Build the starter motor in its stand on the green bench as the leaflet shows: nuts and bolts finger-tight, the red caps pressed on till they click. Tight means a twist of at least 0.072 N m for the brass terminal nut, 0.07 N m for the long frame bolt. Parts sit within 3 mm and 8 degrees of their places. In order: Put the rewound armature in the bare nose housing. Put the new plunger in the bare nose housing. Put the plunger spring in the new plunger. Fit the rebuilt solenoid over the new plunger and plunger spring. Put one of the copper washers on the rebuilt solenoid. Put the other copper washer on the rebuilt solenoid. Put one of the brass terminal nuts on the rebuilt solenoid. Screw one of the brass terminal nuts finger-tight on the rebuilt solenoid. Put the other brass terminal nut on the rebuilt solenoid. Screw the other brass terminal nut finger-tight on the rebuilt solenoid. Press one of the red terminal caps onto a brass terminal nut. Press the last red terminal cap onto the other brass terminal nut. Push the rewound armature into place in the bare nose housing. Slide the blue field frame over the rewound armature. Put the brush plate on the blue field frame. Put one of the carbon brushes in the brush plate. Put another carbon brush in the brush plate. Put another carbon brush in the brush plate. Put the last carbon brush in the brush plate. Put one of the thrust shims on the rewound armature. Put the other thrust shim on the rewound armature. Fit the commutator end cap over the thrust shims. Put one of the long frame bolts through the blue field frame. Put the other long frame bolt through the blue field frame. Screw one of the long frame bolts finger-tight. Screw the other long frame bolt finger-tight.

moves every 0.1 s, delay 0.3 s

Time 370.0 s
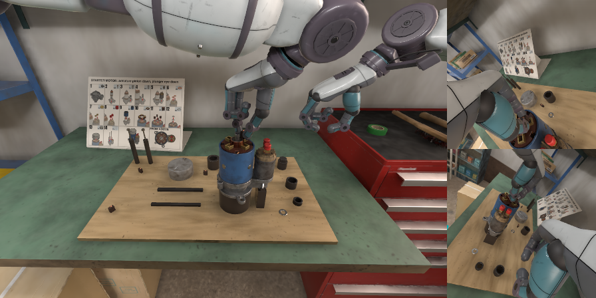C531 R562558367500600500403500525007t524539634i526578636m509554593e646508269 L509551354491600502576509436000t522454653i524430655m509446583e424483311

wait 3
L499501501
L499502501
L500503501
L501502500
L501501499
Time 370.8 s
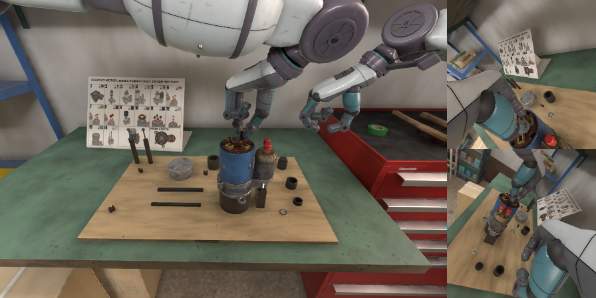C531 R562558367500600500403500525007t524539634i526578636m509554593e646508269 L509552354491600502576508436000t522454653i524430655m509446583e424483311

hold
hold
hold
L500501500
L500502500
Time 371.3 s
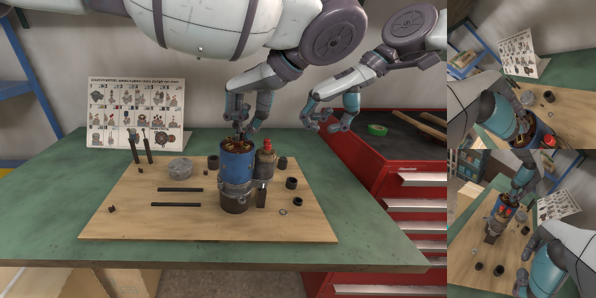C531 R562558367500600500403500525007t524539634i526578636m509554593e646508269 L509552354491600502576509436000t522454653i524430655m509446583e424483312

L500503500
hold
L500504501
hold
hold
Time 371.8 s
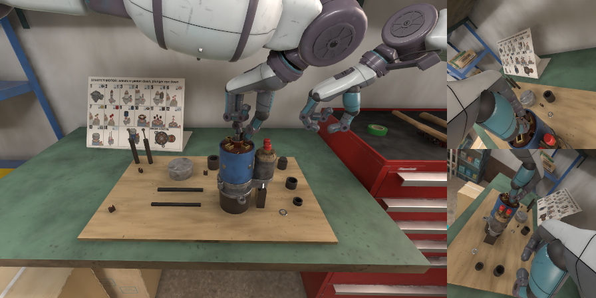C531 R562558367500600500403500525007t524539634i526578636m509554593e646508269 L509552354491600502576509436000t522454653i524430655m509446583e424483312

hold
Lt500496499
Lt500497499i501504499
Lt500499500i500501500
Lt500501500i500499500
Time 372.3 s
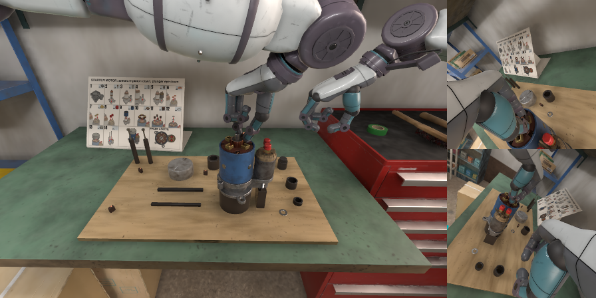C531 R562558367500600500403500525007t524539634i526578636m509554593e646508269 L509553354491600502576508436000t522454653i524430655m509446583e424484312

hold
Lt500501500i500499500
Li500499500
Lt500503500i499497500
Lt500506500i499494500m500500503
